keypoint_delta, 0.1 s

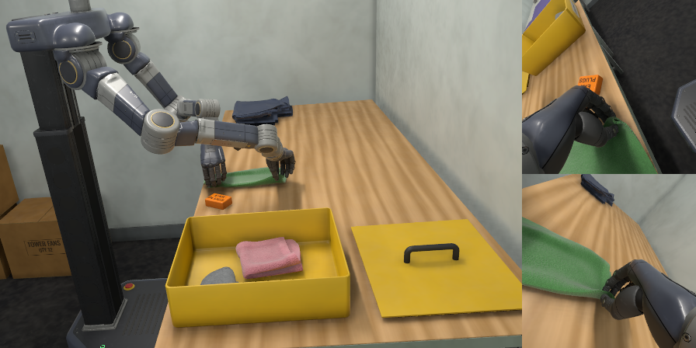R 7 607 1462, 5 98 19, 27 -20 94, 3, tips 18 42 122, 21 60 125, 4 60 124, -13 58 122, -28 60 110. L -216 607 1466, -2 99 17, -9 -17 98, 9, tips 16 -35 124, 21 -60 126, 4 -60 125, -12 -59 122, -27 -60 109. Base. Camera 639, -3 38 93, 100 8 0

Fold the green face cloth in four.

R501500498495503482505497515t497486503i500504500m500504501r500507500l500507500 L498499499501500507503502486t499506500i501497500m500496500r500496500l501495500 B500500500
